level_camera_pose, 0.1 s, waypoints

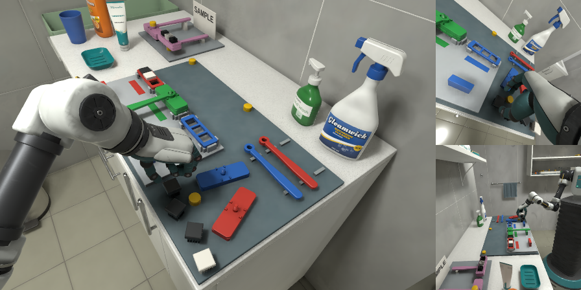R -73 409 325, -1 100 -1, 87 1 49, 38, tips 15 20 124, 24 73 126, 6 73 125, -10 40 66, -22 39 59. Base. Camera 485, 3 71 70, 100 -4 0
R482602331499600499587501549038t500500500i500500500m500500500r500500500l500500500 B500500500

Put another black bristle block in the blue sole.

R482605332499600500587500549038
